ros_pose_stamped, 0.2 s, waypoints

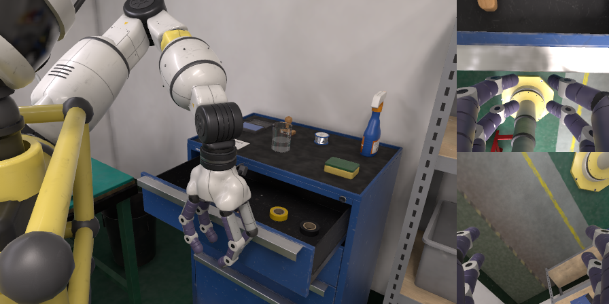R 451 -753 448, 0 0 -100, 0 100 0, 202, tips 29 -117 235, 29 116 235, -29 116 235, -29 -116 235. L 429 235 102, -1 0 -100, 57 -82 0, 55, tips 30 40 234, 29 -40 234, -29 -40 234, -29 41 234. Camera 231 -465 688, 28 87 -40, 95 -30 1
right_pose: {position: {x: 0.4513, y: -0.7533, z: 0.4477}, orientation: {x: 0.000, y: 1.000, z: 0.000, w: 0.000}}
right_gripper: {position: 0.2017}
right_thumb: {thumb_x: 0.0295, thumb_y: -0.1166, thumb_z: 0.2347}
right_index: {index_x: 0.0295, index_y: 0.1164, index_z: 0.2347}
right_middle: {middle_x: -0.0295, middle_y: 0.1164, middle_z: 0.2347}
right_ring: {ring_x: -0.0295, ring_y: -0.1164, ring_z: 0.2347}
left_pose: {position: {x: 0.4294, y: 0.2348, z: 0.1017}, orientation: {x: -0.954, y: -0.299, z: 0.003, w: 0.000}}
left_gripper: {position: 0.0549}
left_thumb: {thumb_x: 0.0295, thumb_y: 0.0403, thumb_z: 0.2343}
left_index: {index_x: 0.0295, index_y: -0.0402, index_z: 0.2343}
left_middle: {middle_x: -0.0295, middle_y: -0.0403, middle_z: 0.2341}
left_ring: {ring_x: -0.0295, ring_y: 0.0408, ring_z: 0.2343}

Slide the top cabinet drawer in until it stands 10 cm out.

right_pose: {position: {x: 0.4514, y: -0.7533, z: 0.4478}, orientation: {x: 0.000, y: 1.000, z: 0.000, w: 0.000}}
left_pose: {position: {x: 0.4490, y: 0.2476, z: 0.1017}, orientation: {x: -0.954, y: -0.300, z: 0.002, w: 0.001}}
left_gripper: {position: 0.0551}
left_thumb: {thumb_x: 0.0295, thumb_y: 0.0395, thumb_z: 0.2342}
left_index: {index_x: 0.0295, index_y: -0.0399, index_z: 0.2342}
left_middle: {middle_x: -0.0295, middle_y: -0.0397, middle_z: 0.2340}
left_ring: {ring_x: -0.0295, ring_y: 0.0402, ring_z: 0.2342}
